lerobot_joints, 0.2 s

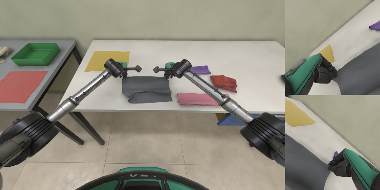R joints 44 29 -49 82 16 -57 45, 627 -147 863, 17 0 -99, 99 1 17, 0, tips 17 47 124, 23 54 127, 6 47 126, -12 46 122, -28 49 109. L joints 43 21 -48 80 10 -60 46, 629 106 866, 17 0 -98, -98 -1 -17, 0, tips 15 -41 125, 22 -50 126, 5 -48 126, -12 -47 122, -27 -49 109. Torso joints 311. Base. Head 0 49. Camera 104 0 1359, 61 0 -79, 0 -100 0
{"right_j1.pos": 43.6, "right_j2.pos": 28.6, "right_j3.pos": -49.3, "right_j4.pos": 82.4, "right_j5.pos": 15.7, "right_j6.pos": -56.6, "right_j7.pos": 44.6, "right_grip.pos": 0, "right_thumb_x.pos": 17.5, "right_thumb_y.pos": 47.1, "right_thumb_z.pos": 124.0, "right_index_x.pos": 23.3, "right_index_y.pos": 54.2, "right_index_z.pos": 126.8, "right_middle_x.pos": 5.9, "right_middle_y.pos": 46.9, "right_middle_z.pos": 126.0, "right_ring_x.pos": -12.2, "right_ring_y.pos": 46.4, "right_ring_z.pos": 121.9, "right_little_x.pos": -27.9, "right_little_y.pos": 49.0, "right_little_z.pos": 109.0, "left_j1.pos": 43.2, "left_j2.pos": 21.5, "left_j3.pos": -47.7, "left_j4.pos": 80.3, "left_j5.pos": 9.6, "left_j6.pos": -59.9, "left_j7.pos": 46.2, "left_grip.pos": 0, "left_thumb_x.pos": 14.8, "left_thumb_y.pos": -41.4, "left_thumb_z.pos": 124.6, "left_index_x.pos": 21.9, "left_index_y.pos": -49.8, "left_index_z.pos": 125.5, "left_middle_x.pos": 5.4, "left_middle_y.pos": -47.5, "left_middle_z.pos": 126.2, "left_ring_x.pos": -12.1, "left_ring_y.pos": -46.8, "left_ring_z.pos": 122.0, "left_little_x.pos": -27.0, "left_little_y.pos": -49.1, "left_little_z.pos": 109.2, "t1.pos": 310.8, "forward.pos": 0.0, "left.pos": 0.0, "turn_left.pos": 0.0, "pan.pos": 0.1, "tilt.pos": 48.7}

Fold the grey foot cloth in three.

{"right_j1.pos": 43.5, "right_j2.pos": 28.6, "right_j3.pos": -49.3, "right_j4.pos": 82.4, "right_j5.pos": 15.5, "right_j6.pos": -56.6, "right_j7.pos": 44.7, "right_grip.pos": 0, "right_thumb_x.pos": 20.7, "right_thumb_y.pos": 83.4, "right_thumb_z.pos": 102.4, "right_index_x.pos": 17.9, "right_index_y.pos": 25.9, "right_index_z.pos": 112.9, "right_middle_x.pos": 4.7, "right_middle_y.pos": 35.8, "right_middle_z.pos": 119.3, "right_ring_x.pos": -12.2, "right_ring_y.pos": 46.4, "right_ring_z.pos": 121.9, "right_little_x.pos": -27.9, "right_little_y.pos": 48.9, "right_little_z.pos": 109.0, "left_j1.pos": 43.1, "left_j2.pos": 21.6, "left_j3.pos": -47.7, "left_j4.pos": 80.3, "left_j5.pos": 9.5, "left_j6.pos": -59.9, "left_j7.pos": 46.2, "left_grip.pos": 0, "left_thumb_x.pos": 20.2, "left_thumb_y.pos": -80.1, "left_thumb_z.pos": 101.8, "left_index_x.pos": 17.7, "left_index_y.pos": -26.0, "left_index_z.pos": 113.5, "left_middle_x.pos": 4.9, "left_middle_y.pos": -35.5, "left_middle_z.pos": 119.1, "left_ring_x.pos": -12.0, "left_ring_y.pos": -47.6, "left_ring_z.pos": 122.0, "left_little_x.pos": -27.0, "left_little_y.pos": -49.0, "left_little_z.pos": 109.2, "t1.pos": 310.8, "forward.pos": 0.0, "left.pos": 0.0, "turn_left.pos": 0.0, "pan.pos": 0.1, "tilt.pos": 48.7}
